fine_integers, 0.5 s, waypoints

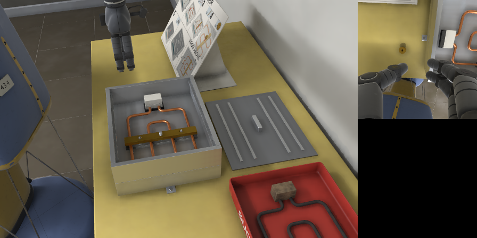R 505 55 995, 1 -2 -100, 29 -96 2, 40, tips 0 -32 177, 15 30 178, -15 30 178. Camera 795 -886 1580, -11 75 -65, 99 10 -5
50487,5504,99510,30889,4538,54,3972,0,-3204,17678,1517,3017,17790,-1517,3020,17831

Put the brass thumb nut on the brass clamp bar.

47168,10897,93127,31022,4545,37,3974,0,-3155,17673,1517,3028,17785,-1517,2944,17819
